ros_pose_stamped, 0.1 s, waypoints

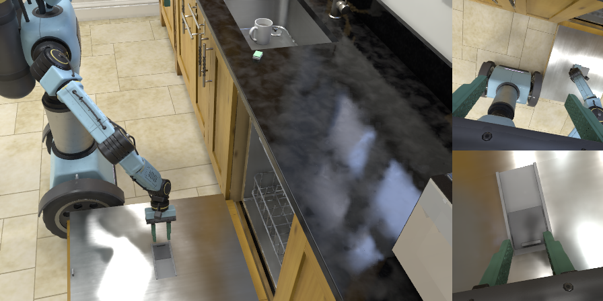R 298 -516 74, -7 -44 -89, -100 0 8, 43. L 416 -69 836, 0 0 -100, 0 -100 0, 110. Camera 220 -1537 1504, 21 69 -69, 97 -25 5
right_pose: {position: {x: 0.2978, y: -0.5160, z: 0.0743}, orientation: {x: 0.694, y: -0.682, z: 0.133, w: 0.188}}
right_gripper: {position: 0.0435}
left_pose: {position: {x: 0.4164, y: -0.0686, z: 0.8358}, orientation: {x: 1.000, y: 0.001, z: 0.000, w: 0.001}}
left_gripper: {position: 0.1100}

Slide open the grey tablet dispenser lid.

right_pose: {position: {x: 0.2970, y: -0.5179, z: 0.0632}, orientation: {x: 0.695, y: -0.680, z: 0.135, w: 0.188}}
left_pose: {position: {x: 0.4163, y: -0.0687, z: 0.8368}, orientation: {x: 1.000, y: 0.001, z: 0.000, w: 0.000}}
